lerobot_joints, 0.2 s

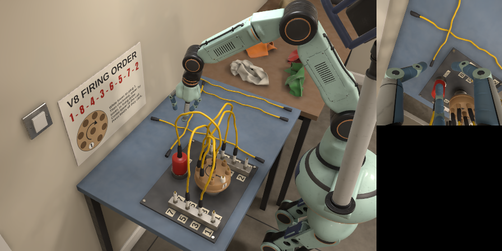R joints -15 25 95 -5 44 -165, 534 135 1013, 16 1 -99, -98 -5 -17, 56, tips 0 -36 147, 31 18 147, -31 18 146. Torso joints 292. Base. Camera -1 1006 1904, 37 -63 -69, -86 -52 1
{"j1.pos": -14.9, "j2.pos": 25.3, "j3.pos": 94.7, "j4.pos": -5.1, "j5.pos": 44.2, "j6.pos": -165.0, "grip.pos": 40, "thumb_x.pos": 0.0, "thumb_y.pos": -36.2, "thumb_z.pos": 146.7, "index_x.pos": 31.4, "index_y.pos": 17.8, "index_z.pos": 146.6, "middle_x.pos": -31.2, "middle_y.pos": 18.3, "middle_z.pos": 146.3, "t1.pos": 291.6, "forward.pos": 0.0, "left.pos": 0.0, "turn_left.pos": 0.0}

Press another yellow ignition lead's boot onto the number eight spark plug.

{"j1.pos": -17.7, "j2.pos": 31.9, "j3.pos": 90.2, "j4.pos": -4.7, "j5.pos": 43.8, "j6.pos": -165.4, "grip.pos": 40, "thumb_x.pos": 0.0, "thumb_y.pos": -36.0, "thumb_z.pos": 146.7, "index_x.pos": 31.4, "index_y.pos": 18.5, "index_z.pos": 146.1, "middle_x.pos": -31.6, "middle_y.pos": 17.9, "middle_z.pos": 146.3, "t1.pos": 291.6, "forward.pos": -0.1, "left.pos": 0.1, "turn_left.pos": 0.0}
